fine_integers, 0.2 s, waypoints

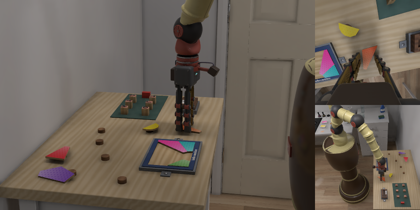R 466 -318 25, 0 1 -100, -22 -98 0, 49. Base. Camera 330 1019 533, 16 -93 -32, -99 -16 -1
46561,-31783,2507,-31171,3493,78,4882,0,0,0

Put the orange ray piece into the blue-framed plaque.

46538,-31778,2280,-31173,3502,70,4882,24,-3,0
